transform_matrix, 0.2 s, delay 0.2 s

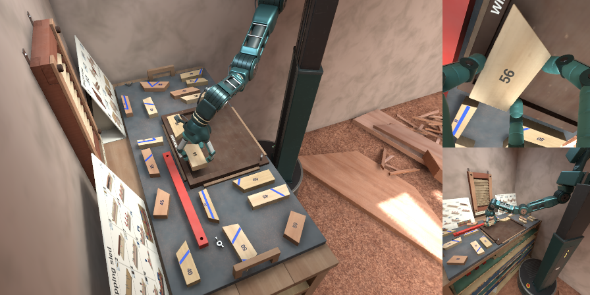R 330 570 96, 0 -1 -100, -89 -45 0, 69, tips 0 -47 152, 36 21 152, -35 20 152. Base. Camera 199 1278 872, 5 -69 -72, -100 -7 1
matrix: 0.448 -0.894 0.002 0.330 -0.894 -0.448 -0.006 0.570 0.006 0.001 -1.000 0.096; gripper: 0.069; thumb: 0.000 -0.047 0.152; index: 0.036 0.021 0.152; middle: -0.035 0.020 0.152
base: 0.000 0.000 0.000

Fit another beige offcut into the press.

matrix: 0.449 -0.894 -0.001 0.314 -0.894 -0.449 -0.005 0.575 0.004 0.003 -1.000 0.092; gripper: 0.054; thumb: 0.000 -0.035 0.150; index: 0.032 0.011 0.151; middle: -0.031 0.011 0.150
